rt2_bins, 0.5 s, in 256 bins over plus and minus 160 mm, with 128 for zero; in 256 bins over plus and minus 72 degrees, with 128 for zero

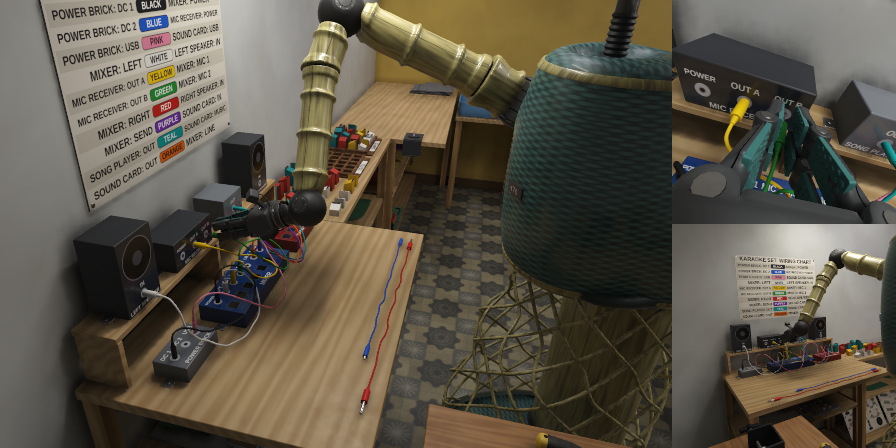R 838 -186 184, 86 -36 -37, -39 -92 0, 12. Base. Camera 736 912 762, -14 -87 -46, -99 15 2

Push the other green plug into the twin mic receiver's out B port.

0 140 123 128 128 128 128 240 128 128 128
